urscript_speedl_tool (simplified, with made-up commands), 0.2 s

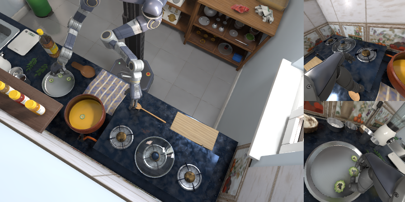R -599 1344 690, 4 99 -13, -98 2 -21, 18, tips 17 24 106, 17 69 107, 6 45 64, -10 42 58, -22 41 52. L -67 1134 425, -38 91 -16, -40 0 92, 86, tips 15 4 124, 24 -97 125, 6 -97 126, -10 -40 66, -21 -39 59. Base. Camera 1386, 7 93 35, 100 -7 0

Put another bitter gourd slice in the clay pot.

right: speedl(in_tool([0.208, -0.086, -0.143, 0.06, 0.13, -0.28]), a=5)
right: rq_move(214)
right: set_thumb([-0.001, -0.008, 0.006])
right: set_index([-0.004, 0.004, 0.005])
right: set_middle([0.000, 0.003, 0.006])
right: set_ring([0.001, -0.001, 0.006])
right: set_little([0.000, 0.000, 0.000])
left: speedl(in_tool([0.000, 0.000, 0.000, 0.00, 0.00, 0.00]), a=5)
left: rq_move(27)
left: set_thumb([0.000, 0.000, 0.000])
left: set_index([0.000, 0.000, 0.000])
left: set_middle([0.000, 0.000, 0.000])
left: set_ring([0.000, 0.000, 0.000])
left: set_little([0.000, 0.000, 0.000])
set_base([0.000, 0.000, 0.00])
